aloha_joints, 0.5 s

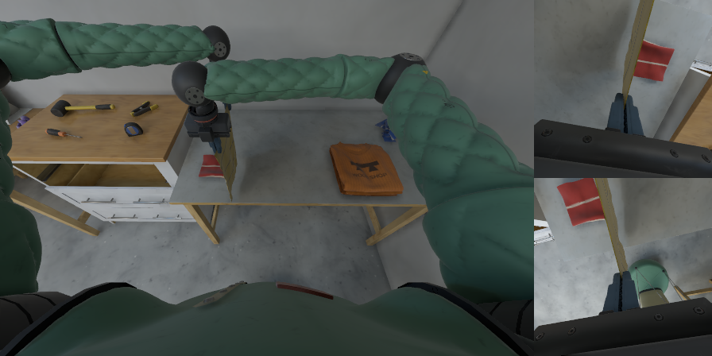R joints 89 14 -87 118 85 -95 104, 552 160 1156, 9 0 -100, -1 -100 0, 2. L joints 101 41 -103 103 94 -81 -119, 793 158 1155, 5 0 -100, 1 100 0, 2. Torso joints 802. Base. Head 0 53. Camera 141 3 1552, 60 0 -80, 0 -100 0
[1.767, 0.716, -1.793, 1.802, 1.643, -1.420, -2.084, 0.02, 1.546, 0.240, -1.513, 2.057, 1.476, -1.651, 1.816, 0.02, 0.802, 0.000, 0.000, 0.000, 0.000, 0.919]

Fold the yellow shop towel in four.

[1.769, 0.681, -1.823, 1.795, 1.622, -1.422, -2.058, 0.00, 1.518, 0.281, -1.516, 2.090, 1.438, -1.613, 1.809, 0.00, 0.802, 0.000, 0.000, 0.000, -0.001, 0.919]
